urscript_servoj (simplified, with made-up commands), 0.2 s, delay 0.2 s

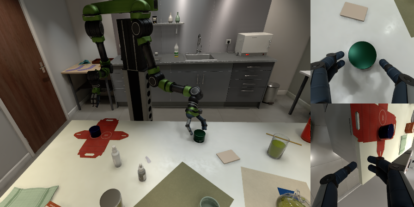R joints -24 -21 126 0 -105 1, 384 -85 998, 60 26 -76, 70 30 65, 25, tips 0 -21 145, 12 21 147, -12 21 147. L joints 74 12 81 50 -83 53, 343 716 960, 35 43 -83, 78 -62 0, 82, tips 0 50 145, 12 -50 147, -12 -49 147. Torso joints 783. Base. Camera 1136 829 1605, -77 -39 -50, -43 90 -5
right: servoj([-0.4253, -0.3675, 2.2005, 0.0020, -1.8248, 0.0232])
right: rq_move(205)
right: set_thumb([0.000, -0.021, 0.145])
right: set_index([0.012, 0.021, 0.147])
right: set_middle([-0.012, 0.021, 0.147])
left: servoj([1.2856, 0.2135, 1.4073, 0.8667, -1.4527, 0.9307])
left: rq_move(89)
left: set_thumb([0.000, 0.050, 0.145])
left: set_index([0.012, -0.050, 0.147])
left: set_middle([-0.012, -0.049, 0.147])
set_torso([0.783])
set_base([0.000, 0.000, 0.0000])

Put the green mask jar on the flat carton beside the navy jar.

right: servoj([-0.4236, -0.3684, 2.2010, 0.0022, -1.8242, 0.0218])
right: set_index([0.012, 0.021, 0.146])
right: set_middle([-0.012, 0.021, 0.146])
left: servoj([1.2703, 0.2727, 1.2439, 0.8772, -1.3721, 0.8589])
left: rq_move(119)
left: set_thumb([0.000, 0.041, 0.145])
left: set_index([0.012, -0.043, 0.147])
left: set_middle([-0.012, -0.041, 0.147])
